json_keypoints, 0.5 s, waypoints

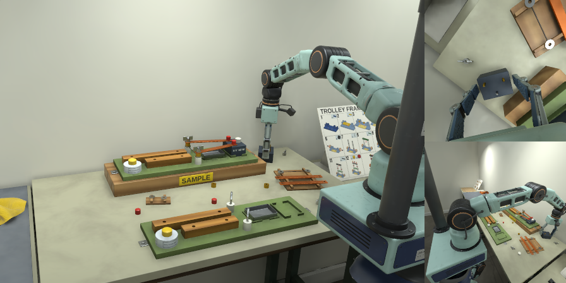R 711 -80 39, 1 0 -100, -84 55 -1, 92. Base. Camera -573 757 627, 85 -40 -35, -41 -91 4
{"arm": {"points": [709.9, -79.9, 158.7, 757.3, -110.7, 39.0, 663.9, -49.7, 38.3]}, "base": [0.0, 0.0, 0.000]}

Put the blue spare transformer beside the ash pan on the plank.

{"arm": {"points": [709.8, -79.9, 158.7, 746.4, -103.5, 39.0, 674.7, -56.8, 38.5]}, "base": [0.1, 0.0, 0.000]}
